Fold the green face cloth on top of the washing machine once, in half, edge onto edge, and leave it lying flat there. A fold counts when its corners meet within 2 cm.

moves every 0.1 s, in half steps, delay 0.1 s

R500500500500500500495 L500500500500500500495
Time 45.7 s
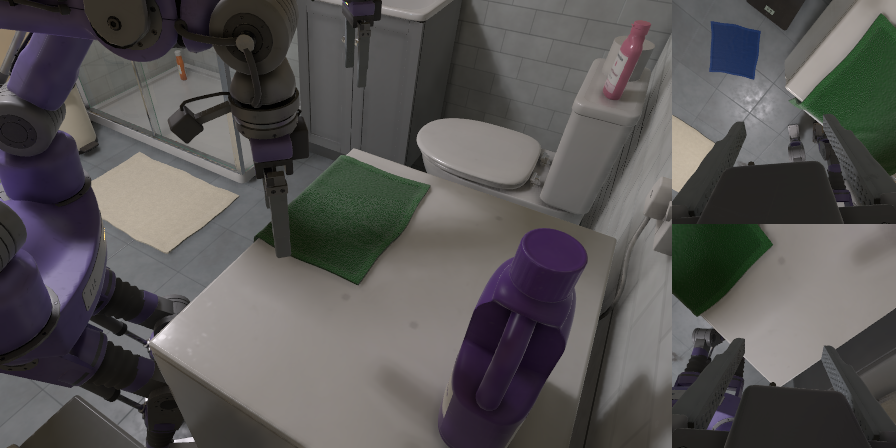C543 R482598356500600500523500403080e379525364 L510601472500600500524500403080e408546455

R507508505500502500500 L509506489499504498500
R519518513502506499486 L525516473499510496491
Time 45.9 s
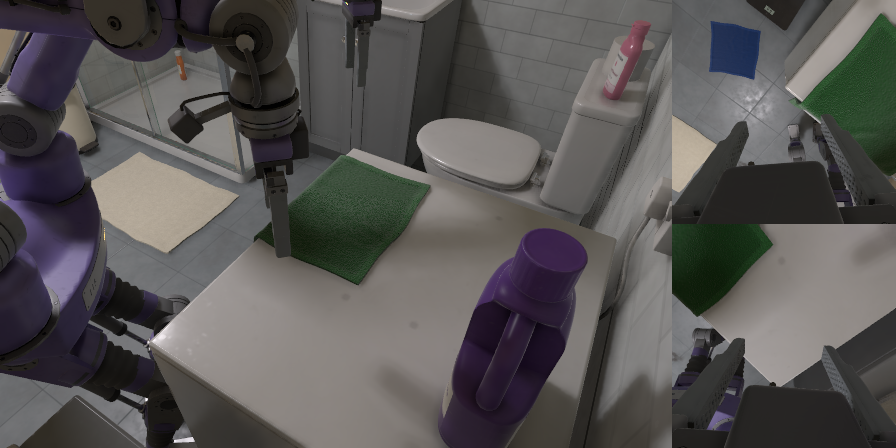C543 R482598356500600500523500403080e379525364 L510601472500600500523500403075e408546455

R531532521502508499500 L542528456499516496500
R539542527503512497490 L554536443498522494490
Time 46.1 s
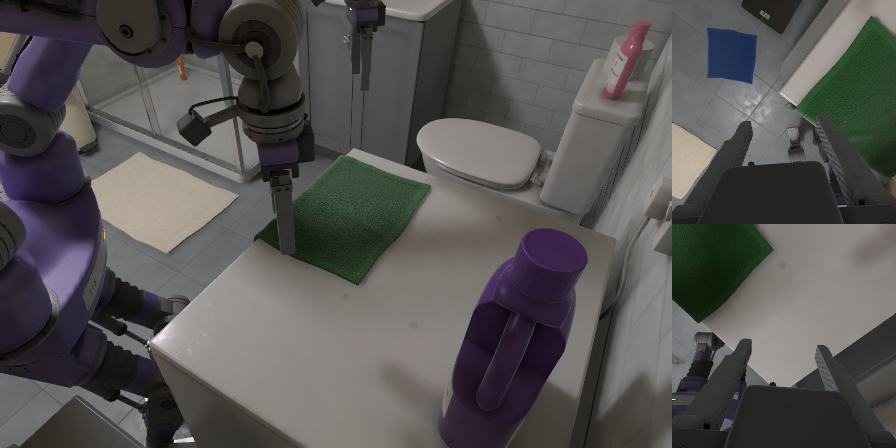C543 R485600358500600501520500402066e381525363 L513603468502600499519499402066e409546455

R543548532503514497500 L559542436495526491500
R543550532502516496489 L559544436495526491489
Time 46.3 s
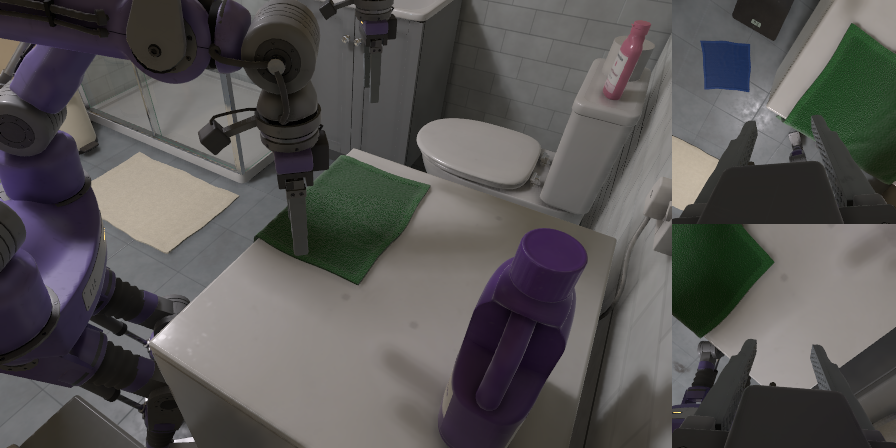C543 R489605361501600501516501401056e384526363 L519608461504600498510498401056e413550453

R543552532502516496500 L559546436496528490500
R542552530503518497489 L557548438495530488489
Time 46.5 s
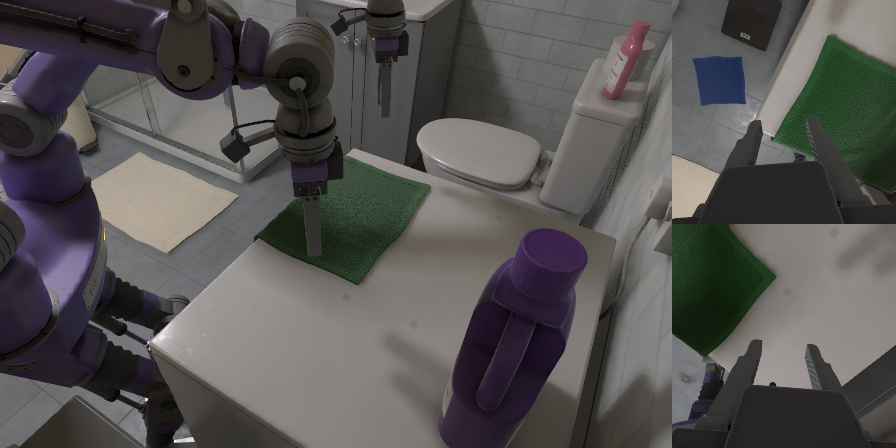C543 R494611364503600502510501401045e389526363 L525612455507600496500496400045e417554452

R539552527505518496500 L553546441495532488500
R535550525503518495495 L548546448495532488495
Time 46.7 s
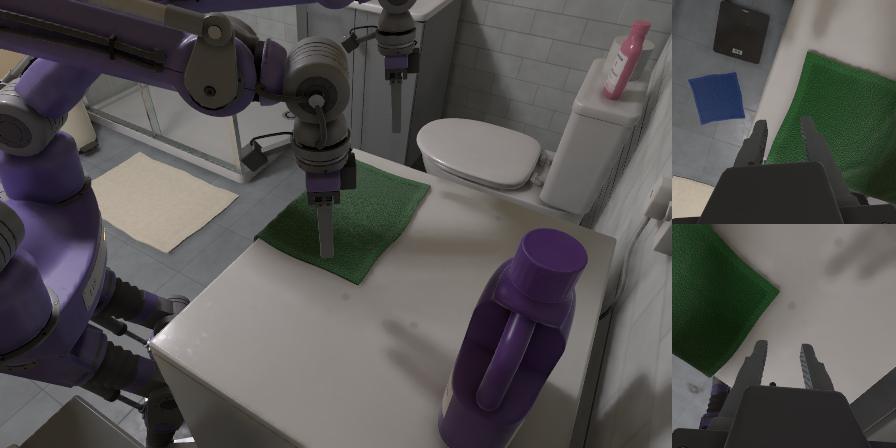C543 R498617367504600503503502400034e394528363 L531618448510599493488494401034e420558450

R531548524503518495500 L542544453495530491500
R527546522503516497500 L538542459495530491500
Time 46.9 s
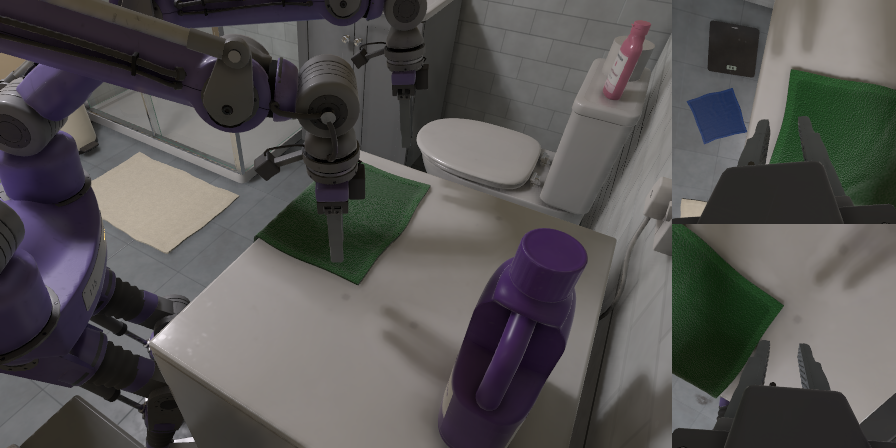C543 R502622370506600503497503400029e398529364 L536623442513599490476494403029e424562448

R523546517503516497500 L532542464495532488500
R520544514505518496500 L528542471495532488500
